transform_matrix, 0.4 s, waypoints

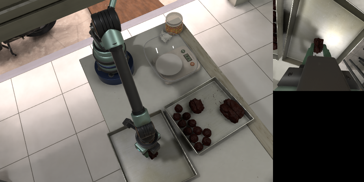R 279 -319 38, -1 1 -100, -42 -91 0, 29. Camera 413 -535 929, -26 42 -87, 93 35 -11
matrix: 0.906 -0.422 -0.008 0.279 -0.422 -0.906 0.009 -0.319 -0.011 -0.005 -1.000 0.038; gripper: 0.029

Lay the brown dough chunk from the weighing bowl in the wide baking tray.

matrix: 0.906 -0.423 -0.006 0.280 -0.423 -0.906 0.006 -0.320 -0.008 -0.003 -1.000 0.024; gripper: 0.058
